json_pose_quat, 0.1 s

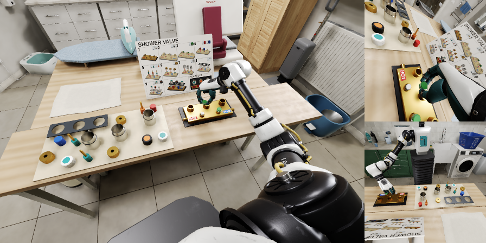R 508 -416 102, 0 0 -100, 84 54 0, 16, tips 15 32 124, 24 62 125, 6 63 125, -10 43 56, -22 42 51. Base. Camera 81 -43 630, 54 -32 -78, -48 -88 2
{"arm": {"position": [0.508, -0.416, 0.102], "rotation": [0.001, -0.479, -0.878, 0.002], "gripper": 0.016, "thumb": [0.015, 0.032, 0.124], "index": [0.024, 0.062, 0.125], "middle": [0.006, 0.063, 0.125], "ring": [-0.010, 0.043, 0.056], "little": [-0.022, 0.042, 0.051]}, "base": [0.000, 0.000, 0.000]}

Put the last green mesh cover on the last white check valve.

{"arm": {"position": [0.489, -0.401, 0.081], "rotation": [0.002, -0.508, -0.862, 0.001], "gripper": 0.001, "thumb": [0.017, 0.046, 0.119], "index": [0.022, 0.054, 0.123], "middle": [0.006, 0.057, 0.123], "little": [-0.021, 0.042, 0.051]}}
